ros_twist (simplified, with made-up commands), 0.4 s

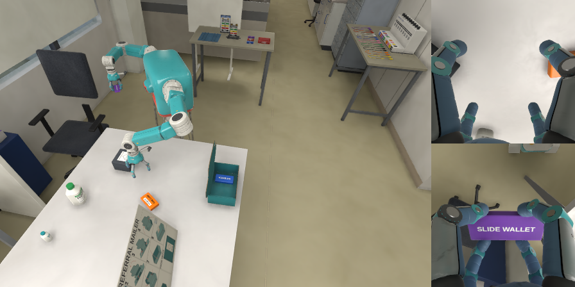R 348 -271 1085, 0 0 -100, 71 71 0, 53, tips 0 -32 123, 32 0 123, 0 34 123, -33 0 123. L 330 511 1010, 0 0 -100, -85 53 0, 110, tips 0 62 123, 62 0 123, 0 -62 123, -62 0 123. Base. Camera 271 1475 2097, -28 -65 -71, -93 38 2

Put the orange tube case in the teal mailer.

right_twist: {linear: {x: 0.000, y: 0.000, z: 0.000}, angular: {x: 0.00, y: 0.00, z: 0.00}}
right_gripper: {position: 0.038}
right_thumb: {thumb_x: 0.000, thumb_y: 0.000, thumb_z: 0.000}
right_index: {index_x: 0.000, index_y: 0.000, index_z: 0.000}
right_middle: {middle_x: 0.000, middle_y: 0.000, middle_z: 0.000}
right_ring: {ring_x: 0.000, ring_y: 0.000, ring_z: 0.000}
left_twist: {linear: {x: -0.010, y: 0.210, z: -0.064}, angular: {x: 0.00, y: -0.02, z: 0.21}}
left_gripper: {position: 0.111}
left_thumb: {thumb_x: 0.000, thumb_y: 0.000, thumb_z: 0.000}
left_index: {index_x: 0.000, index_y: 0.000, index_z: 0.000}
left_middle: {middle_x: 0.000, middle_y: 0.000, middle_z: 0.000}
left_ring: {ring_x: 0.000, ring_y: 0.000, ring_z: 0.000}
cmd_vel: {linear: {x: 0.000, y: 0.000}, angular: {z: 0.000}}
